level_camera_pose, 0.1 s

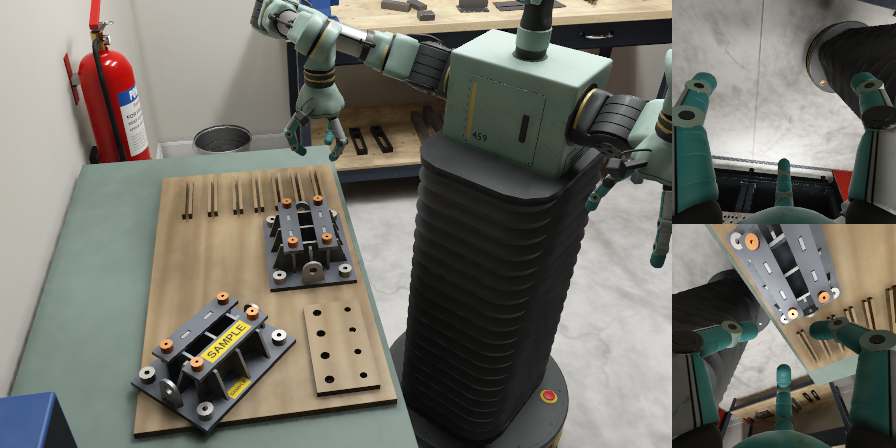R -34 660 1143, 0 100 0, -63 0 78, 59, tips 0 -38 139, 33 19 140, -32 18 139. L 458 567 761, 0 100 0, -76 0 65, 142, tips 0 82 147, 71 -41 147, -71 -41 147. Base. Camera 1753, 0 60 80, 100 1 0
R492665536500600500437500578059t500500500i500500500m500500500 L615642440500600500424500565142t500500500i500500500m500500500 B500500500

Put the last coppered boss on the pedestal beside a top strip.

done
